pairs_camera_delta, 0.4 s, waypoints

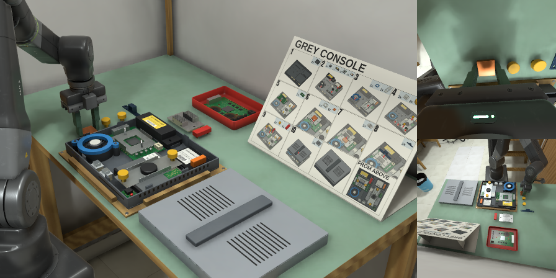R -330 -30 1450, 0 86 52, 78 -33 54, 39. Base. Camera 734, 0 -86 -52

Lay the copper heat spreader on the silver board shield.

position x=+1 y=-49 z=-30 rotation rx=-0.1 ry=+0.0 rz=+0.0 grip=-10 | base forward=+0 left=+0 turn_left=+0.0
